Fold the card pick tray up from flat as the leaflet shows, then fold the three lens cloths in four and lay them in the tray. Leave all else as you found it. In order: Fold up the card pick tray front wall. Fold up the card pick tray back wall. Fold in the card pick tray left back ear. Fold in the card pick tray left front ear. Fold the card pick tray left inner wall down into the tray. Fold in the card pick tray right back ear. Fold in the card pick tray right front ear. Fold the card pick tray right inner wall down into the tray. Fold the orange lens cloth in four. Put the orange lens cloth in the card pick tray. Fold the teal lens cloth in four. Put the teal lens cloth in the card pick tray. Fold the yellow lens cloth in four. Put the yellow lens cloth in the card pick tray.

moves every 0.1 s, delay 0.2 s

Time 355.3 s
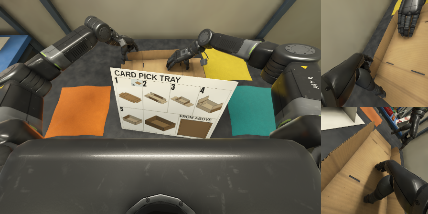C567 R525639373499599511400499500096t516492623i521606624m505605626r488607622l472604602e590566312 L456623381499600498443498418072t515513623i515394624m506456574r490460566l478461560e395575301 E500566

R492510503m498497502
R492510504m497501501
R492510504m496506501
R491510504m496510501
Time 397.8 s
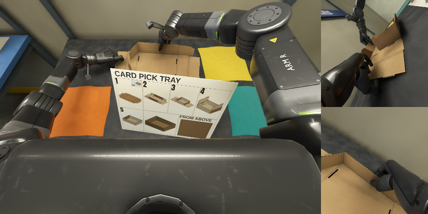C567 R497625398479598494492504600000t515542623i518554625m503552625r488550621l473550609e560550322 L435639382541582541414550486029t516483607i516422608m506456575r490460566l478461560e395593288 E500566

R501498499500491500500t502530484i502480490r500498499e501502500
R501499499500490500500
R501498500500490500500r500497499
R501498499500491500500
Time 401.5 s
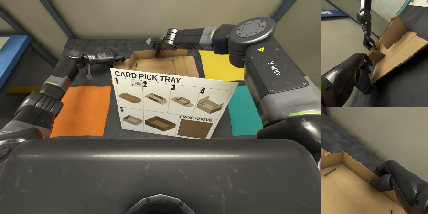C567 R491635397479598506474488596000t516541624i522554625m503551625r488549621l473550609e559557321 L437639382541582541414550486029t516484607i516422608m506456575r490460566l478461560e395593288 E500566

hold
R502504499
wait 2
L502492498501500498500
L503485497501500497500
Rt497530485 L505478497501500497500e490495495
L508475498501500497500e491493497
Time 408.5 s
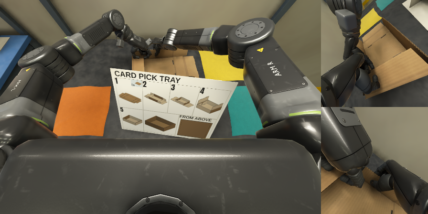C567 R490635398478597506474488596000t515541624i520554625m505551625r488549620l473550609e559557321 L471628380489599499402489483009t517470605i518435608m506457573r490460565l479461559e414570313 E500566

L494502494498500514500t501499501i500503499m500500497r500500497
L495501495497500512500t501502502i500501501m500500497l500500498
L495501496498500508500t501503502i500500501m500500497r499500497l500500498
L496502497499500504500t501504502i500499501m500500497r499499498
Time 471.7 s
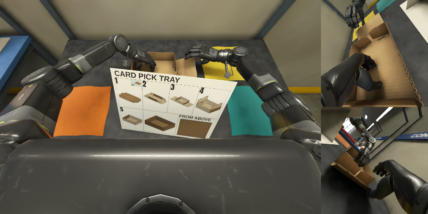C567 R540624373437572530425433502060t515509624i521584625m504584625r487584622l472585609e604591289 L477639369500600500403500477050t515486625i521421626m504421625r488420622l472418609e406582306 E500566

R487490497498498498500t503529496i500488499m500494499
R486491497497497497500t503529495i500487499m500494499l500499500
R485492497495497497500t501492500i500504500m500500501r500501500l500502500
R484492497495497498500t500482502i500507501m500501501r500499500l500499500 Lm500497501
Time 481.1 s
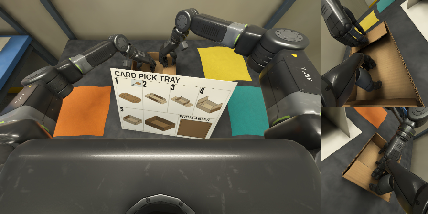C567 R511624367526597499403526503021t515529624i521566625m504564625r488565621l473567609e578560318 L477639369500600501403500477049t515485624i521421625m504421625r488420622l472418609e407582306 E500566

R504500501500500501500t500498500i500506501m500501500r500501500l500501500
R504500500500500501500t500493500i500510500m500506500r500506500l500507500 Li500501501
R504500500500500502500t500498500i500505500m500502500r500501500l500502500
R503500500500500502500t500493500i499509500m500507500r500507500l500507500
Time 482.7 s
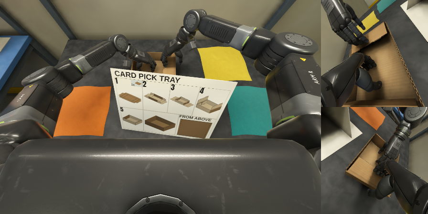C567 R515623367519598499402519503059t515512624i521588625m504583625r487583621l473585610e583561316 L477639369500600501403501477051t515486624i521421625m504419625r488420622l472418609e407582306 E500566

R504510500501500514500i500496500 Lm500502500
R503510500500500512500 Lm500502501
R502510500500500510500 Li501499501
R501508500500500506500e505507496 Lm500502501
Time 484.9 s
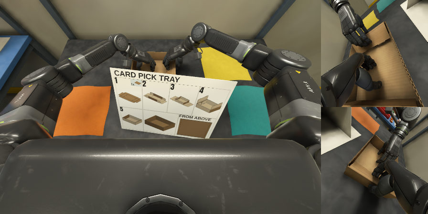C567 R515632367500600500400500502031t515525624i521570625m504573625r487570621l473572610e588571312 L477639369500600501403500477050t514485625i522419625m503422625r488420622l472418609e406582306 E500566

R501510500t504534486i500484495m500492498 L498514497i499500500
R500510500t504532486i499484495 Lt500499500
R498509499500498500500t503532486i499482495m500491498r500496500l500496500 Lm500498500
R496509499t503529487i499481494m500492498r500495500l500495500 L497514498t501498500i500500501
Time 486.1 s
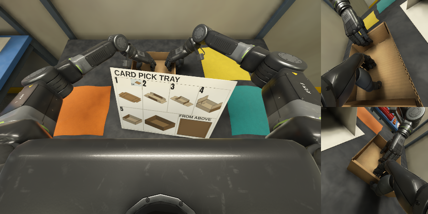C566 R518634368499600501400500497015t516536621i520566624m503566623r487566621l473568610e587572312 L477639369500600501403501477050t514485624i521419626m504420625r488420622l472418609e406582306 E500566

hold
Rr501495498 Li500503500
L498515498
Li500504500
Lt504499501
hold
L497515498i500504500
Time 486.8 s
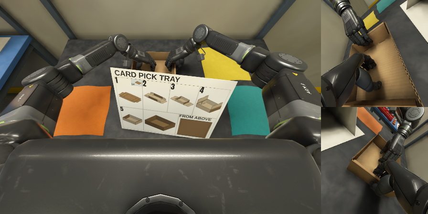C566 R518634368499600501400499497015t516536621i520567624m503566624r488565621l473568610e587573312 L477639369500600501403501477051t514486624i521420625m504421625r488420622l472418609e407582306 E500566

hold
Rt503527488i500482494
R500513499t501513495i500491498m500496499r500498500 Li500504500
R498511499t500499500i499500500m500499500r500501500
R497511499i500501500m500501500l500501500 Lt505498500
R495510499t500501500m500501500 Li500505500
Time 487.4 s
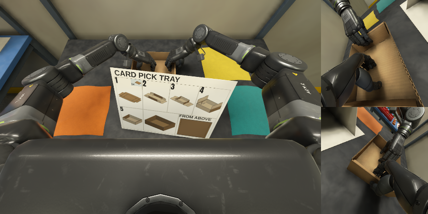C566 R518634368499600501400499497016t516536621i521567624m503566624r488565621l473568610e587573312 L477639369500600501403500477051t514486624i521420625m504421625r488420622l472418609e407582306 E500566

R495507500t500502499m500501500r500501500l500502500
R495505500t500501499i500501500m500502500r500502500l500503500
Ri500502500m500503500r500503500 Lt504497501i499504500
R497504500t500504499r500502500 L496514497t504496501
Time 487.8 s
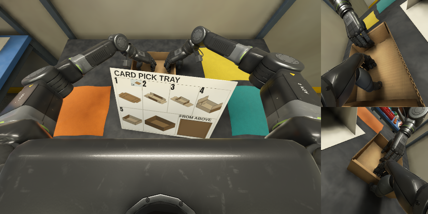C567 R517636367500600500400500497023t516531622i521569625m503568624r488566621l473569610e586573311 L478639369500600501403500478051t515487624i522421625m504421625r488420622l472418609e406582306 E500566

Rm500502500
Rt499496503i500501501m501503502r500501501
Rt500502501i500498500m501500501r500499501l499499500 Li499505500
Rt501510498i500493499m501497500
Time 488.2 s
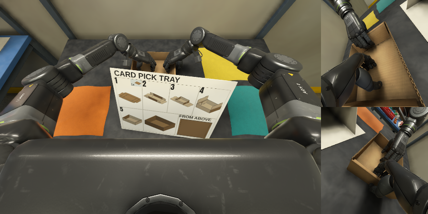C567 R516637367500600500400500497028t516529622i521572625m503571624r488569621l473571610e585574312 L477639369500600501403500478050t515486625i522420625m504421625r488420622l472418609e406582306 E500566

Rt501514496 Li498505500
Rt501509498i500496499m500498500 Lt503497500
Rt501505499i500498500r500499500l500498500
Rt501503500
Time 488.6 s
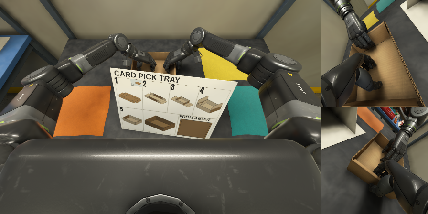C567 R516638367500600500400500497026t515529623i521570625m504570624r488568622l472570610e585574311 L477639369500600501402500478050t515486625i521421626m504421625r488420622l472418609e407581306 E500566

Rt501513497i500493499m500497500 Lt504496500i500503500
Rt503526490i500486496m500494498
R499500500t503529489i500486496m500494498 Lt503496499
Ri499486496m500494498r500498500l500499500
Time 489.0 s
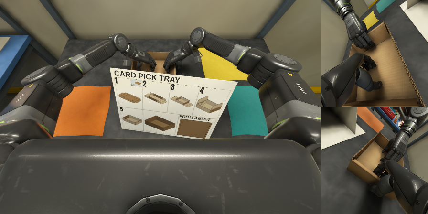C567 R516638367500600500400500497025t515529623i521569625m504569625r488567622l472568610e585574311 L477639369500600501402500478050t515486625i521422626m504421625r488420622l472418609e407582306 E500566

R498499500t504535483i499481494m500491497l500498500 Lt503495499
R498499500t505536482 Li500502500
R499498500t505537481i499479493m500490497r500497500l500497500 Lt503494500
R499498500r500493498
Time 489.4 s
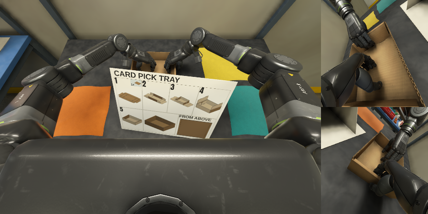C567 R517638367500600500400500497020t516532623i521567624m504567624r488566622l472567610e585574311 L477639369501600501403501478051t515487624i521422625m504421625r488420622l472418609e406582305 E500566

R500498500t505536482 Li499502500
R500498500r500493498
R500497500 Lt502494501
R499497501
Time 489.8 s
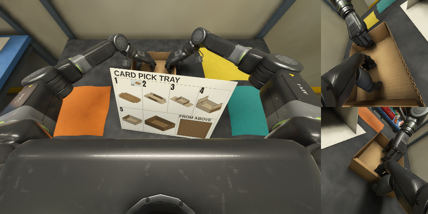C567 R518638367500600500400500497014t515535622i520564624m504564624r488563621l472565610e586574311 L477639369501600501403501478051t516486624i521421625m504420625r488420622l472418609e406582305 E500566

R498497501t506534482i500481494m501491498r500496499l500497500
Ri501483494m500493498r500497499l500496500 Li500501500
R497496500i501482493m500492498 Lt502493500m500500501
Rt505531482i500481492r501496499l500498500 Li500500501
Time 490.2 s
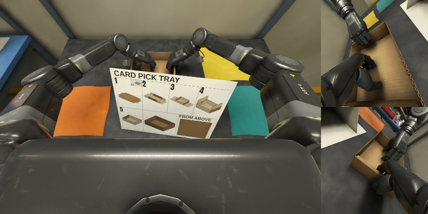C567 R518638367500600500400500497003t516542621i520560624m504560623r487559621l472563610e586574311 L477639369500600501403500478050t515487625i521422625m504421625r488420622l472418609e406581306 E500566

Rm501492497
hold
hold
Li500499500
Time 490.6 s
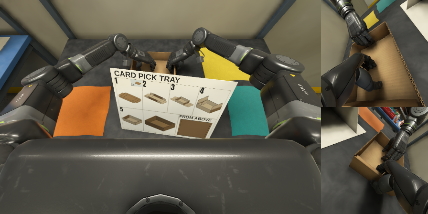C567 R519638367500600500400500497003t516541621i522560624m504559624r488558621l472560610e587574311 L477639369500600501403500478050t516486625i521422626m504420625r488420622l472418609e406581305 E500566

L498514496
Lt501493499
hold
Li500498500
hold
R497498500
R497500500 Lt501492500
R497503500 Li500498500
R497506500500500499500 L498513497
R497508499500500498500
R497510499500500497500 Lm500501500
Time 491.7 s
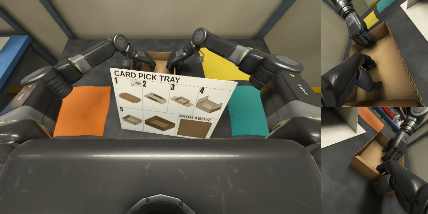C567 R518638367500600500400500497003t516541621i522559624m505559624r488558621l472560610e587574311 L477639369500600501403500477050t515486624i521421625m504420625r488420622l472418609e406582305 E500566

R498511499499500497500i498483493m500492496 L499513497499500500500m500502500
R498511500499500496500t504531482i498482492m500493497 L499514497
R498512500
R498512500500500496500
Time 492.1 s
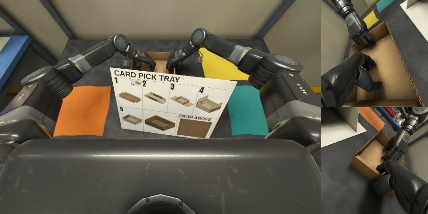C567 R518638368502600501400502497003t516541621i521559624m505559623r488558621l472560610e586574312 L477639369500600501403500477050t515485624i521421625m504420625r488420622l472418609e406582306 E500566

R498512500499500496500 Li501498501
R498513500499500496500
R498513500499500497500 Lm500503501
Lm500502500
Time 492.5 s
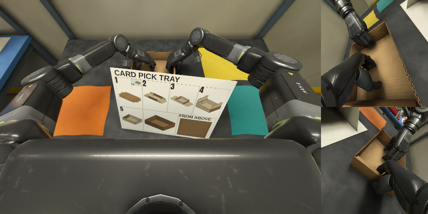C566 R518638368506600501400506497003t516540621i519559623m505558623r488558621l472560610e585573313 L477639370500600502403500477050t515485624i520421625m504420625r488420622l472418609e406582306 E500566

Lt502494499i502499500m500499500
hold
Lt502495500m500499500
hold
Lm500499500
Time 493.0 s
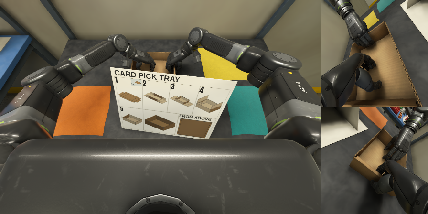C566 R518638368508600501400508497003t516540621i519558623m505558623r488557620l472560610e584573313 L477639370500600501403500477049t515485624i521420625m504422625r488420622l472418609e406582306 E500566

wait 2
R499511500t503522490i501489496m500496499 Lm500499500
R499509501t501505498i500497499m500499500r500499500 Lt502496500
R498507501t500499500i500501500m500501500r500501500l500501500 Li500500501
R498504501i499500500
R499498501i500501500m500501500r500502500l500502500
R500493500t500502499i500502500m500501500 L499513497
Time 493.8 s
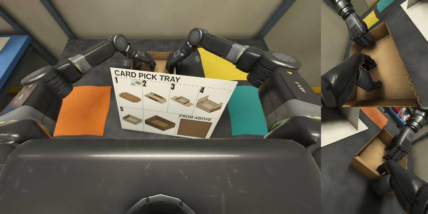C567 R518639367509600500400509497007t516537622i519559623m505558623r488557620l472561610e584573312 L477639369500600501403500477050t515485624i522420625m504421625r488420622l472418609e406582306 E500566

R500484500t500497499i500506500m500505500r500506500l500506500 L499508497
R500475500t499485501i501516501m500513501r500514501l500510500 L499500497
R500470501t499482502i501514502m500512502r500512501l500510500 L499489497
R500468500t500491502i502505502m500505502r499505501l500505500 L499478498t500499500
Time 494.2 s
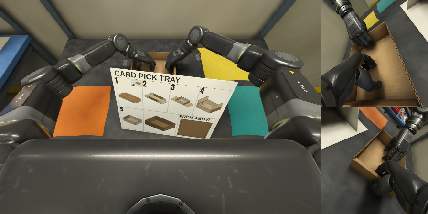C567 R518636367509600500400509497013t516534622i519563623m505562623r488562620l472565610e585572312 L477639368500600500403501477049t515485624i521421626m504420625r488420622l472418609e406582305 E500566

R499458499t500494501i502504501m500505501r499506500l500507500e505478503 L500469499t499503500i500501499
R500450498500501500500i501502500e506474503 L500466498t499504500
R504455498501507501500t500492500i500509500m499509500r500510500l500510499e513478498 L500458498
R508468497501514503500t500492500m499508500r500508500l500508499e521486492 L499450500500499500500t499504500i500498500m500498500r500498500l500499500
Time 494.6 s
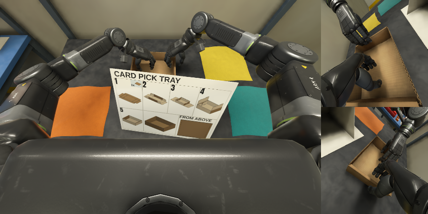C567 R518622366509600500400509497038t515520624i521574626m505573625r487573622l472575610e587566312 L477631367500600500403500477047t516483624i521421626m504420625r488420622l472418609e404579305 E500566

R511477497501518504500i500505500 L494454499500493499500t499505500i500496500m500496500r500496500l500496500
R512479498501519505500m500503500 L488465497501487498500
R511478498502519505500 L483472496501483497500
R509479497502518505500 L482473496501482497500t500501500
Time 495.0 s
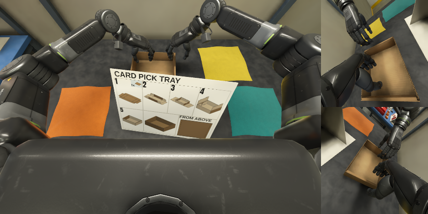C567 R521610366505600500401505515054t515512624i521582625m504581625r487582621l473584609e594559310 L475615367500600501404501472055t515488624i521418625m504418625r488417622l472415609e401572306 E500566

R510478497502519504500 L482473496501482497500e478487487
R511478498501519504500 L482473496501482497500e479486487
R511478498501519504500 L482474496501482498500
R510479497501518505500 L483474496501482498500
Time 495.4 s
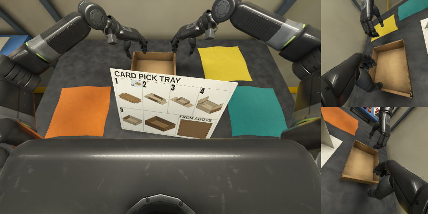C567 R524602366500600502408499539055t515512624i521582625m504582625r487582621l473584609e603556305 L469604367504600503413505450058t515490624i521417625m504417625r488416622l472414609e392568301 E500566

R510478497502519505500 L483473496501482497500
R511479497502519504500t500498500i500502500m500502500r500503500l500502500 L483473496501482497500t500503500i500497500m500498500r500498500l500498500
R511477496502518503500t500495500i500504500m500504500r500505500l501502501e512486489 L485472495502482498500m500497500r500497500l501499500
R512476495502518502500t500496500m500504500l501501501 L487472493502482499500l500498500
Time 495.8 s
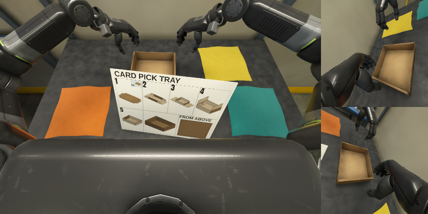C567 R528594365494600505421492561055t515512624i521582625m504582625r487582621l473584609e610552300 L462595365507600506428509431058t515490624i521417625m504417625r488416622l472414609e385563296 E500566

R512476494502517501500l500500501 L489472492502483499500
R513476494501517500500l499502500 L490471493502483500500l500499500
R513475494501517500500 L490470493502482500500
R513475495502518500500 L490470493502482500500
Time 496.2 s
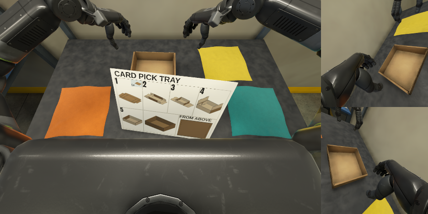C567 R533585364493599509438489577063t515508624i521586625m504586625r487587621l473587610e615547295 L457584364507599510447512416063t515492624i521415625m504414625r488413622l472411609e380559292 E500566

R512476494502518501500 L490471492501482499500
R512475494502517501500 L490471492501483499500e498484500
R512475494501517501500 L490471492502483499500
R512475494501517500500 L490472493502484500500
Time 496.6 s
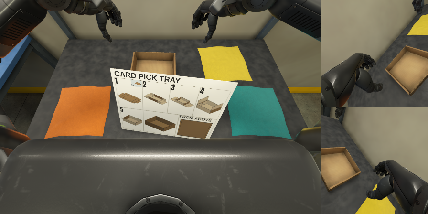C567 R538576362495599513458486590063t515508624i521586625m504586625r487587621l472589609e617543293 L453573361505599513468514406063t515492624i521414625m504414625r488413622l472411609e379554292 E500566

R512476494501517500500 L494481495501489500500
R511477494502516500500 L498491497
R507484496501511500500
R503492498
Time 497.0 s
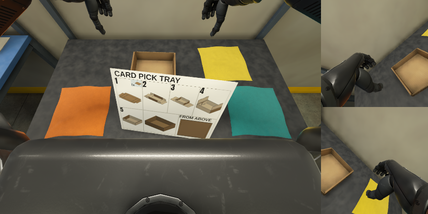C567 R543566361497599515479484597063t515508624i521586625m504586625r487587621l472589609e617539292 L450564359503599516486516402063t515492624i521414625m504414625r488413622l472411609e379549292 E500566

hold
hold
hold
hold
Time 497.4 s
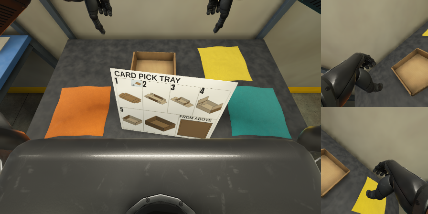C567 R544564360499599516486484598063t515508624i521586625m504586625r487587621l472589609e617537292 L450564359503599516486516402063t515492624i521414625m504414625r488413622l472411609e380549293 E500566

hold
R500498497
hold
R500498497
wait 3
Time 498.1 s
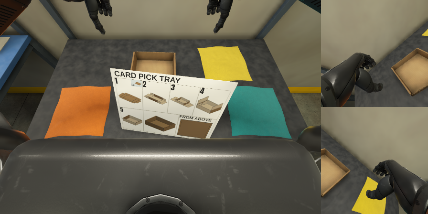C567 R544563360499599516486484598063t515508624i521586625m504586625r487587621l472589609e617537292 L450564359503599516486516402063t515492624i521414625m504414625r488413622l472411609e380549293 E500566

B499501500
B493505500
B484513500
B474522500
B465529500
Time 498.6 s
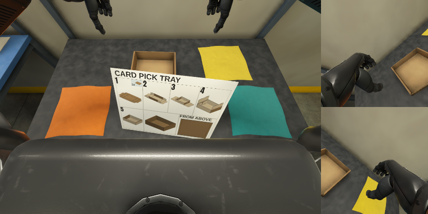C567 R544564359498599516486484598063t515508624i521586625m504586625r487587621l472589609e617537291 L450564359502599515486516402063t515492624i521414625m504414625r488413622l472411609e379549292 E500566

B457535500
B452539500
L500500500 B450541499
B449541499
